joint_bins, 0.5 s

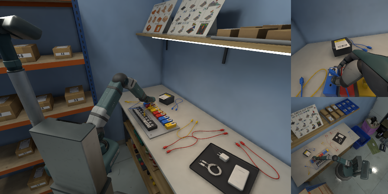R joints 13 47 91 -11 69, 778 -127 68, 63 43 -64, 47 -87 -13, 17, tips 15 24 124, 15 69 126, 6 44 74. Torso joints 603. Base. Camera -438 -438 742, 86 25 -45, 26 -96 -3

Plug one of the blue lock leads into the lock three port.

127 129 125 128 135 44 128 128 128 128 128 128 128 128 128 128 128 128 128
